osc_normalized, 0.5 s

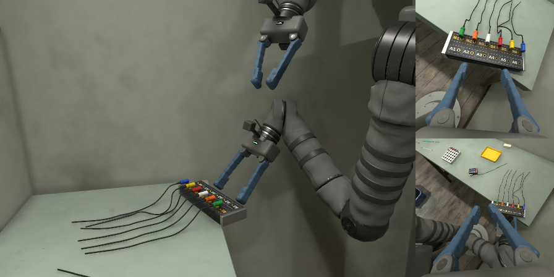R 328 271 315, -9 64 -76, 99 14 0, 20. L 433 281 24, 17 68 -71, 98 -18 6, 84. Camera -161 899 417, 71 -65 -28, -69 -73 -5

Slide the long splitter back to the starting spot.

[0.000, 0.000, 0.000, 0.000, 0.000, 0.000, 0.68, 0.009, 0.032, -0.001, -0.001, 0.004, -0.003, -0.36]
